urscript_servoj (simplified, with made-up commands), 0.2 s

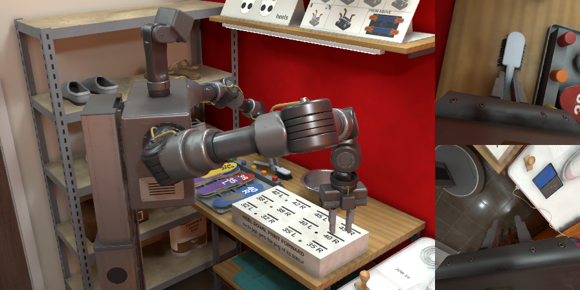R joints 118 36 -122 110 -68 17 -109, 503 -280 1024, 0 0 -100, 100 0 0, 32. L joints 71 57 -126 41 -25 48 -137, 510 632 765, 22 -36 -91, -85 -53 0, 14. Torso joints 756. Base. Camera 121 -1336 1722, 6 92 -39, 100 -8 -4
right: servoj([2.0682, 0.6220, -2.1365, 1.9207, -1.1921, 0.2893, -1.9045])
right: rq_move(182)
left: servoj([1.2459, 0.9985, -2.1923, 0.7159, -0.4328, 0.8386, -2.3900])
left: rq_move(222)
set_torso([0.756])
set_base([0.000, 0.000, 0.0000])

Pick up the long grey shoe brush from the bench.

right: servoj([2.0685, 0.6235, -2.1365, 1.9224, -1.1920, 0.2884, -1.9042])
left: servoj([1.3102, 1.0286, -2.2097, 0.7909, -0.4742, 0.7984, -2.3997])
left: rq_move(255)
set_base([0.000, 0.000, -0.0002])
